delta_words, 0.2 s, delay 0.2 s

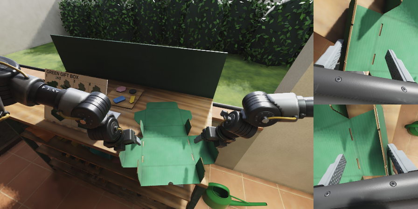R 222 521 374, -24 91 33, 97 24 4, 81. L -122 521 360, 22 91 35, 97 -25 4, 80. Base. Head 3 39. Camera 1455, 0 63 78, 100 0 0

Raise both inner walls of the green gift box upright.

R left 18 down 20 tipnear 1 tipleft 8 close 41 L right 18 down 20 away 2 tipright 8 close 40 B500500500 E500500
